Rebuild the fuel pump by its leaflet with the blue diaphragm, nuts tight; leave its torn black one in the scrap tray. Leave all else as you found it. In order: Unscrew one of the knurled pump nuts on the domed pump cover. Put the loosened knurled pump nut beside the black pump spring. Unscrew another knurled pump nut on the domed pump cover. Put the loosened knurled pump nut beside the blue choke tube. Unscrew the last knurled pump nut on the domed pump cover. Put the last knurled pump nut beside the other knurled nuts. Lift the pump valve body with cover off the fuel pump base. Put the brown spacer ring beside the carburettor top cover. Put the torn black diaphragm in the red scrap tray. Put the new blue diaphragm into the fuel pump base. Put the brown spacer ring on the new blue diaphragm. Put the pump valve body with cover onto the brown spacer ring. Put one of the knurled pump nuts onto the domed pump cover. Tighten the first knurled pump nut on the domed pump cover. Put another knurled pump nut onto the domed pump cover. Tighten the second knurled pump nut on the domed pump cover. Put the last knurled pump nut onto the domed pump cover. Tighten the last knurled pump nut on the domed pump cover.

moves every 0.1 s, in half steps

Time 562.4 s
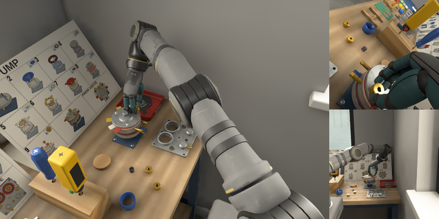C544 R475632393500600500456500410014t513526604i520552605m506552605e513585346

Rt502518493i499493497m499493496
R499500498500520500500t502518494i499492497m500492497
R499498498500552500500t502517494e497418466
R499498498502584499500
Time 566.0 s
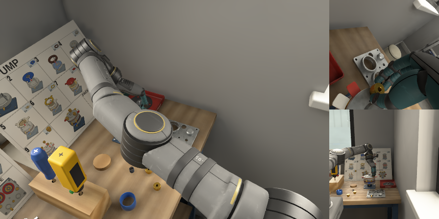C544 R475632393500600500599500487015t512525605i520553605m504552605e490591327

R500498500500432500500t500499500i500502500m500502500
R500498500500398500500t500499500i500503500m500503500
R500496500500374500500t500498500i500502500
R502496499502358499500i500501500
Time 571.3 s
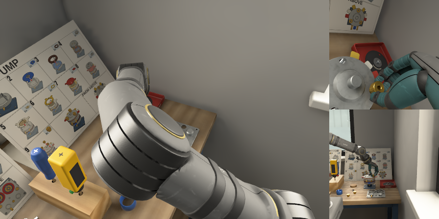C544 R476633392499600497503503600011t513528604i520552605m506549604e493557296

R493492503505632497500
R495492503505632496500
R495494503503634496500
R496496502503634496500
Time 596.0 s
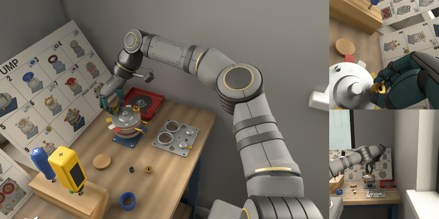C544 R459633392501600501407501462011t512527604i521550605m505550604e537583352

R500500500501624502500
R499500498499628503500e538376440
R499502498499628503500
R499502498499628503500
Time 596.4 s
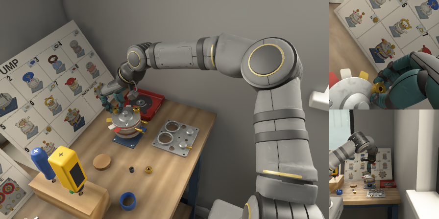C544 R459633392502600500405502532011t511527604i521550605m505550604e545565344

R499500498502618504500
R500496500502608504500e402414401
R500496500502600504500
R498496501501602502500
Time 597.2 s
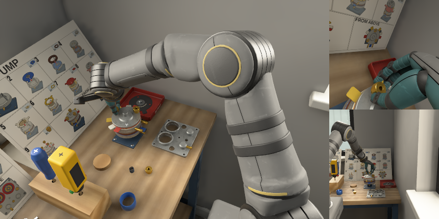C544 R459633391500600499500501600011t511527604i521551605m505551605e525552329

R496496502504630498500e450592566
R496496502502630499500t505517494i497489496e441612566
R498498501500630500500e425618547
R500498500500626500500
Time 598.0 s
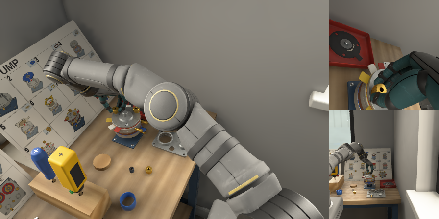C544 R459633392499600500593500536011t512527604i520549605m505552605e502582338

hold
hold
Rt503512496i499493498m500494497
Rt502509497i499495498m500495498
R501498497500496500500t501503499i499498499m500498499
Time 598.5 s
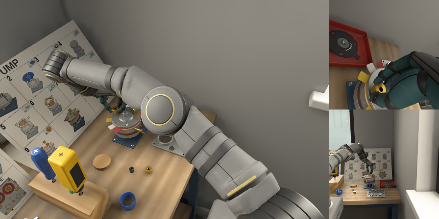C544 R459633392500600500594500534011t513527604i521550605m505552605e501584337

R502498499500488500500t500499500i499500500m500501500
R500498500500468500500t500499500i500501500
R500498500500444500500t500498500i500501500m500502500
R500498500500410500500t500498500i500502500m500503500
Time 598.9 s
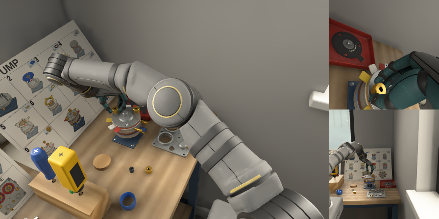C544 R459633392500600500588500547016t513525605i520552606m505553605e505579339

R502498499499382498500t500497500i500503500m500503500
R502498499499362498500
R503500496499354498500t500499500i500502500
R503500496500350500500
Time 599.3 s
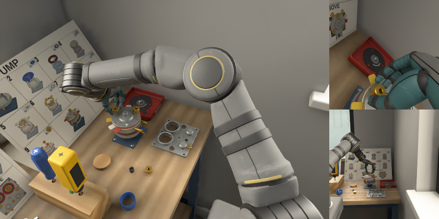C544 R459633392500600500538500593021t513522605i520555606m505556605e523565341

R503502496500350500500
R501500497500350500500
R499500498500350500500
R500498500500354500500
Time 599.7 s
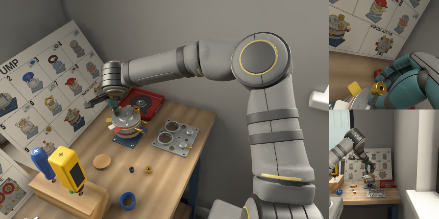C544 R459633391501600499457501590021t513522605i520556606m505556605e542562341

R499498503501358502500
R501496506499362503500
R501498506499360503500e521626550
R501500506496358502500e472598538
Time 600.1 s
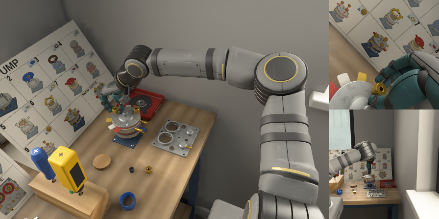C544 R459633391502600501406502533021t513522605i520556606m505556605e553578349

R499502503496354502500e422562526
R497500499497360504500e388536516
R496498497497372504500e367522499
R496496497499388503500
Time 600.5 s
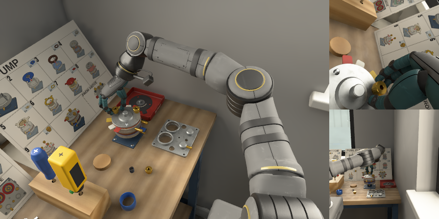C544 R460633392501600500409501458021t513522605i520556606m505556605e539587353

R496494497499418503500
hold
R501498497500480500500
hold
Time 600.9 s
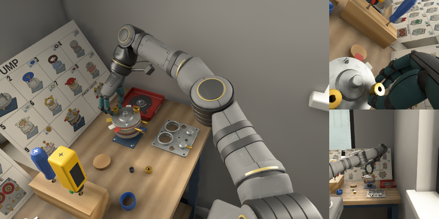C544 R459633391499600500430499429021t513522605i520556606m505556605e523590351

R500500500
hold
hold
hold
Rt500505500i500494500m500495500
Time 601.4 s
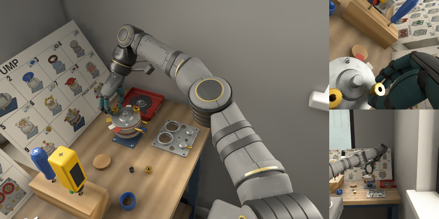C544 R459633392500600500430500428021t513522605i520556606m505556605e522590350

Rt500506500
Ri500493500m500495500
Rt499500500m500495500
Rt500503499i499496499m500499499
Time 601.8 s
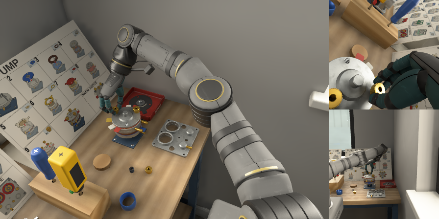C544 R459633391500600500430500428014t513524605i521551606m505551606e522590350

Rt501510497i498494498m500497498
Rt502517495i498492497m500495497
Rt502520493i498490496m500493497
R500500500500512500500i498489496
R498500501500540500500m499492497e569466509
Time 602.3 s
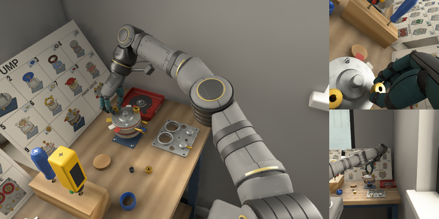C544 R459633392500600500428500431011t513527604i520550606m505551605e523590351

R500500500500570500500
R500500500500596500500
R500500500500612500500
R500500500501622502500
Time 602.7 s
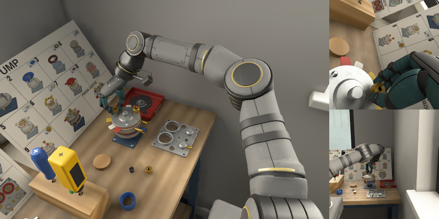C544 R459633392501600500403501475011t513527604i521550606m504550605e540580351

R500500500501626502500
R499502498499628503500
R499502498499628503500
R500502500500622504500
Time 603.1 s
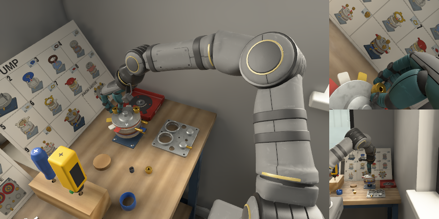C544 R459633391502600500410502544011t512527604i520550606m504550605e544561341

R500498500502610504500
R500496500502600504500
R500496500501602502500
R499498503500608500500e452498483
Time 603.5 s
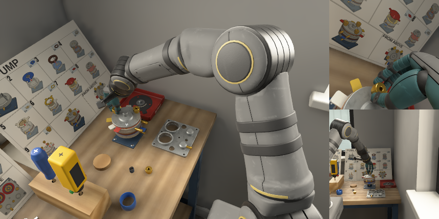C544 R459633391500600498449501586010t512528604i521550606m504551605e530549327

R499498503502616499500e460520513
R499498503504624498500e462542536
R498498501504628498500e458566556
R498498501504630500500e451588565
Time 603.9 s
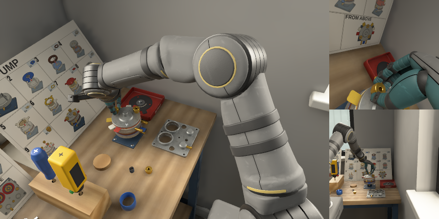C544 R459633391500600499514501599011t512528604i521550606m504551605e523554331

R498498501503630501500e443608567
R501498502500630500500e429618551
R501498502500626500500
R503498501499620498500
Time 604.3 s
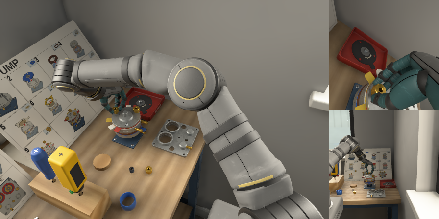C544 R459633392499600500575500566011t511527604i520549606m504551605e513571340

R502498499499600498500
R501500497499566498500t506518494
hold
R501498497500512500500
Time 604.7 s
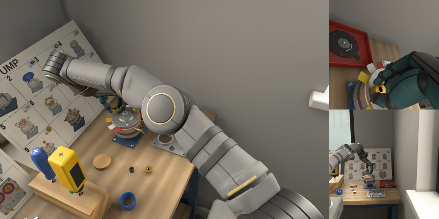C544 R459633392500600500594500534011t512527604i520550606m504551605e501583337

hold
hold
R500498500500496500500t503515495i498490496m500493497
R500498500500490500500t501506499i499496499m500497499
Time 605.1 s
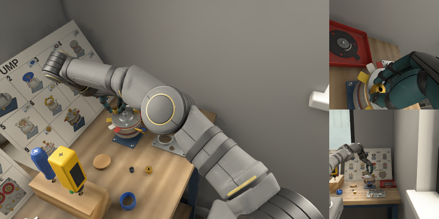C544 R459633392500600500594500534011t513527604i521550606m504551605e501584337

R500498500500468500500t500499500i500501500m500501500
R500498500500444500500t500499500
R500500500500408500500t500498500i500501500m500502500
R502500499499380498500t500498500i500502500m500502500
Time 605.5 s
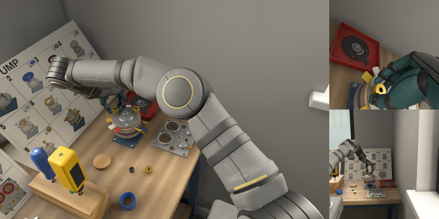C544 R459633392500600501577500564016t513524605i521552606m504553606e509576339

R502500499499362498500t500496500i500505500m500504500
R503500496499354498500
R501500497499352498500i499503499m501502499
R501500497499350498500t500501500m501500500
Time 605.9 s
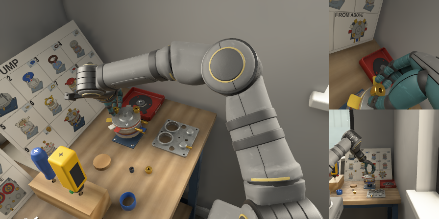C544 R459633392501600500508500600023t512521605i520556606m505556605e528563340

R501500497500350500500m501500500
R501500497498350501500
R500498500498354501500
R500496504499358503500
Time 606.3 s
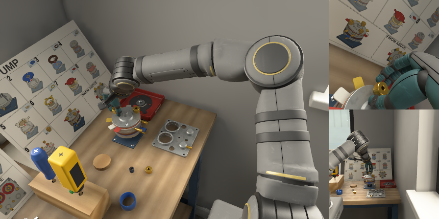C544 R459633391502600499432502573021t513523605i520556605m505556605e546564343

R501496506500362504500
R501498506499360503500e523624549
R503500505499358503500e474598539
R499502503496354502500e422562526
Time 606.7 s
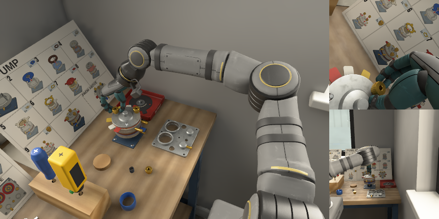C544 R460633392502600501400502504021t513523605i520557605m505556605e552582351

R497500499497360504500e390536515
R496498500497374504500e363520501
R496496500499388503500
R496494497499418503500
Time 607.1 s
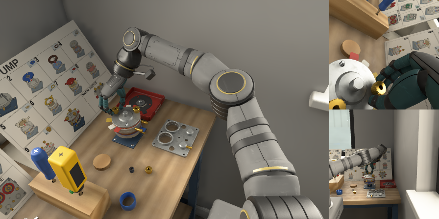C544 R459633392500600500421500439021t513523605i520557605m505556605e533587352

hold
hold
R502498499501494497500
hold
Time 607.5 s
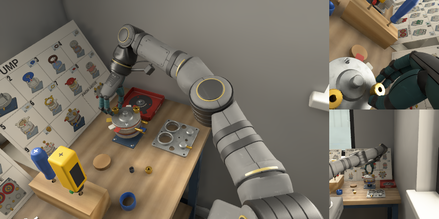C544 R459633391500600500430500429021t513523605i520557605m505556605e523590351

hold
R500500500
Rt500506500i500496500m500495500
hold
Rt500506500i500495500m500495500
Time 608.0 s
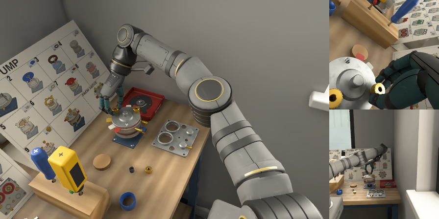C544 R459633392500600500430500429016t513525605i520554605m505553606e522590350

Rt500501499i500495500m500494500
Rt500500499i500497500m500499499
Rt501509497i500498499m500497498
Rt502517495i499496498m500495497
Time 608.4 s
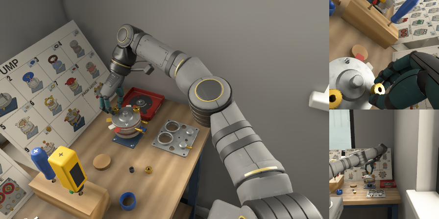C544 R459633391500600500430500429014t512525605i520551606m505552605e522590350

Rt502522493i499493497m499492496
R500498500500512500500t502520493m499491496
R498498501500540500500e571468508
R499498498500570500500
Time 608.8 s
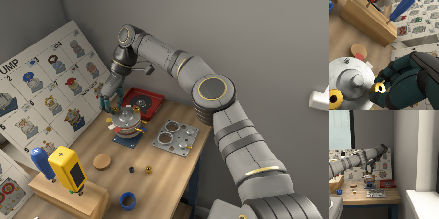C544 R459633392501600500426501433011t512528604i520552605m505551605e526589351

R499500498501596502500i498492497
R501500497499612503500
R499500498499622503500
R499500498499626503500
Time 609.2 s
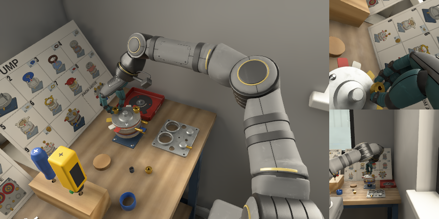C544 R459633392501600501401501484011t513528604i520552605m505550605e544577350

R498502496499628503500
R498502496501628502500
R497500499502620504500e406376392
R497498499502608504500
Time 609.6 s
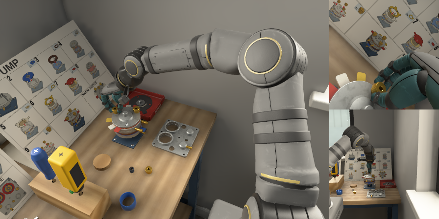C544 R459633391502600500415502552010t511528604i520551605m505551605e540556337

R498496501502600504500
R498496501501602502500
R498496501501608502500e455500484
R496498502503616501500e461520512
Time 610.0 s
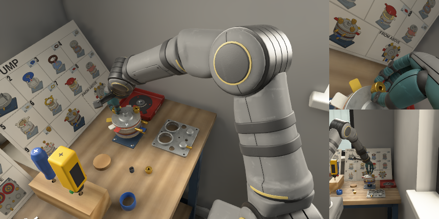C544 R460633391500600498456502590010t512529604i520552605m505551605e528549326

R496498502504622500500e462542536
R496498502504628498500e456566556
R497498504502630499500e450588566
R497496504502630499500e441610568
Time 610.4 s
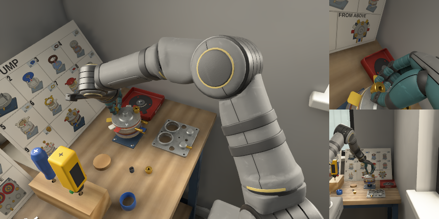C544 R459633391500600499523501597011t512528604i520552605m505551605e522557333

R499498503502630499500e428620554
R501498502500626500500t505518494
R501498502500620500500
R500498500499602498500
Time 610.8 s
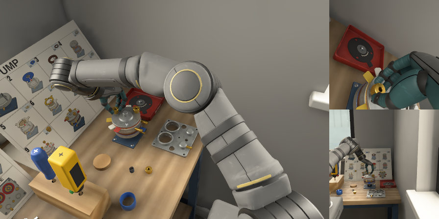C544 R459633392499600500580501560011t510528604i520551605m505551605e510575340

R502500499499568498500
hold
hold
hold
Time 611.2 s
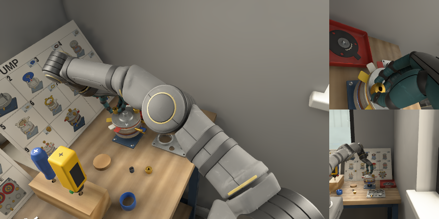C544 R459633391499600500594500534011t511528605i520551605m505551605e501583337

hold
R503498501499496498500t505516495m500493497
R501498502499488498500t502507498i499497499m500497499
R501498502499468498500t500499500i500501500m500501500
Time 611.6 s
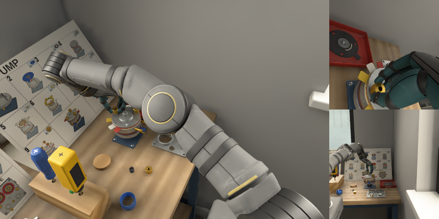C544 R459633391500600501594500535011t512527605i520552605m504551605e502583338

R501498502499444498500i500501500m500501500
R503500501499410498500t500499500i500502500m500501500
R502500499499380498500t500499500i500503500m500502500
R503500496499362498500t500497500i500504500m500503500
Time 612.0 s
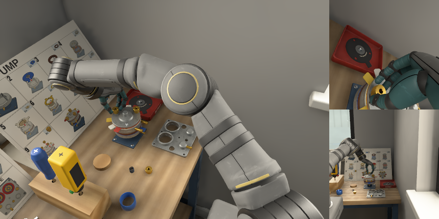C544 R459633392500600501571499570017t511524605i520554605m504553606e513572340

R503500496499352498500t500498499i500501500
R502502495499350498500
R503502496499350498500
R500502496499350498500
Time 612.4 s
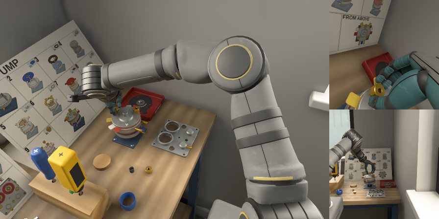C544 R459633392500600500497500600021t512522604i520555605m504556606e533561341

R501500497497350499500
R500498500500354500500t501500500i500501500
R499496503499358503500m501500499
R498496505501360502500
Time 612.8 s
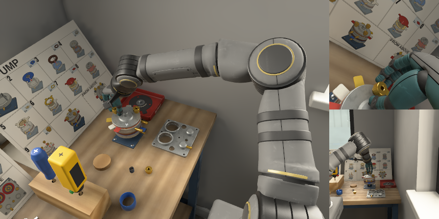C544 R459633391502600500425502567021t512522604i520555605m505556605e549568345

R500498504499358503500m501500500e521628550
R500500504499356503500e474602539
R501500502496354502500e423560525
R497500499497360504500e389532513
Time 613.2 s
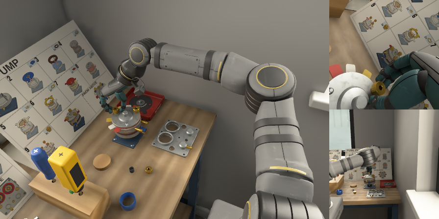C544 R460633392502600500400502495021t512522604i520556605m506556605e549585352

R497498499497372504500e363520501
R495496498499386503500
R496494497499418503500
hold
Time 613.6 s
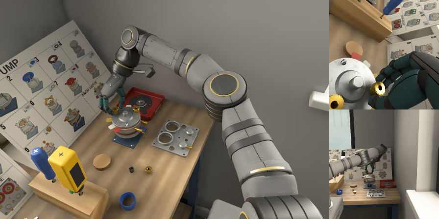C544 R459633392500600500424500435021t512522604i520556605m506556605e527589351

hold
hold
hold
hold
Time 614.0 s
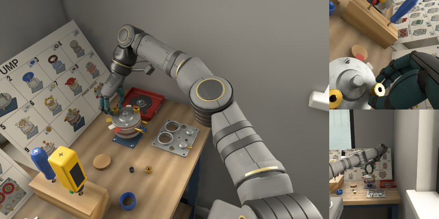C544 R459633391500600500430500429021t512522604i520556605m506556605e523590351

Rt500504500i500497500m500495500
hold
Rt500504500i500496500m500495500
Rt500499500i500496500m500499499
Ri500496500m500500499
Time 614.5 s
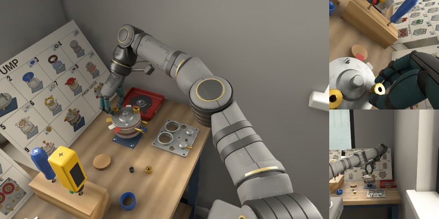C544 R459633391500600500430500429016t513524604i520552605m506552605e523590351

Rt500502499i500501500m500498499
Rt501509498i499498499m500495499
Rt501511497i499497498m499494498
R500498500500510500500t501508498i499496499
R498500501502538499500t501509498i499496499m500494498e565470511
R500498500500568500500t501511497i499495499m500494498
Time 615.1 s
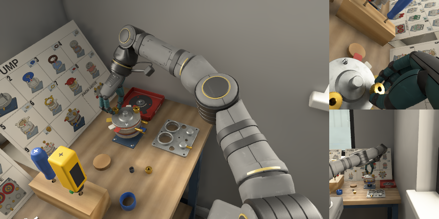C544 R459633392501600500423501437013t513526604i520552605m505550605e526589351

R500500500500594500500t500511497
R502500499499612503500t500512496i499494498e616416482
R502500499501622502500t500514496i499493498m500494497
R501500497501628502500t501516495m500493497
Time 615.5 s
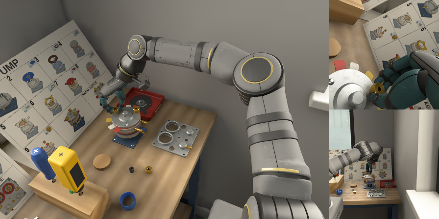C544 R459633392501600501400501492012t512526604i520551605m505550605e544577350

R499502498501628502500
R499502498499628503500
R500502500500620504500
R500498500500610504500
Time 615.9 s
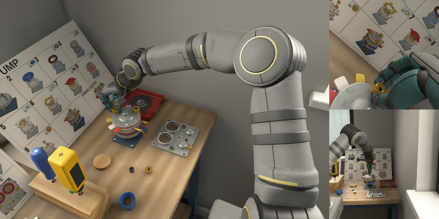C544 R459633391501600499419501558011t511527604i520550605m506551605e540556337

R500496500502600504500
R500496500501602502500t504515495m499491496
R498498501502608499500e451498481
R498498501502616499500e459520511
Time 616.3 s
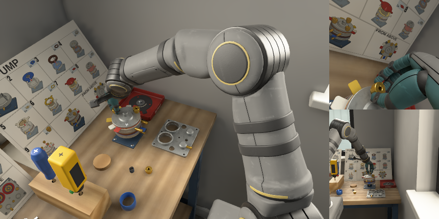C544 R459633391500600498463502593011t512528604i520552605m505551605e528549327

R496498502504624498500i498492497e462544536
R496498502504628500500e458566556
R496498502504630498500e451588565
R498498501502630499500e442608565
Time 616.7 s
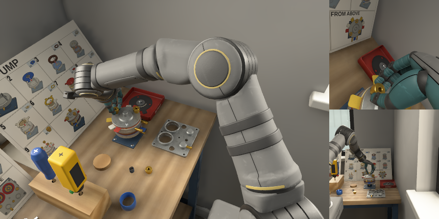C544 R459633391500600500532500595011t512527604i519551605m505551605e522557334

R498498501500630500500e429618551
R500498500500626500500
R500498500499620498500
R501498497499600498500
